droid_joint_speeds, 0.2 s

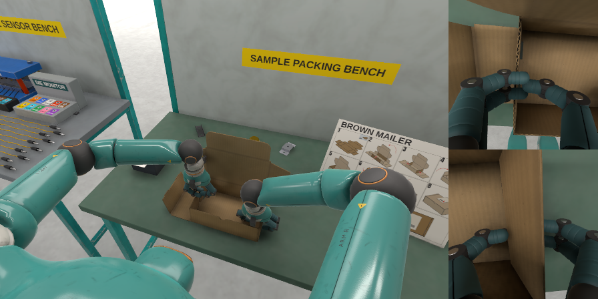R joints 100 42 -110 101 -110 55 0, 488 -116 20, 27 -6 -96, -2 -100 6, 37, tips 0 -28 129, 12 25 130, -12 25 129. L joints 78 41 -70 91 -111 81 -23, 511 101 57, 14 0 -99, 3 -100 1, 0, tips 0 7 128, 12 -1 127, -12 -1 126. Torso joints 473. Base. Camera 14 -173 752, 71 26 -65, 34 -94 -1

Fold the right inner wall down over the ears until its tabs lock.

[0.01, 0.01, 0.01, 0.03, -0.03, -0.01, 0.03, 0.73, 0.000, 0.000, 0.000, 0.000, 0.000, 0.000, 0.000, 0.000, 0.000, 0.07, 0.02, 0.03, 0.04, 0.04, 0.07, 0.02, 1.00, 0.000, 0.000, 0.000, 0.000, 0.000, 0.000, 0.000, 0.000, 0.000, 0.000, 0.000, 0.000, 0.00]
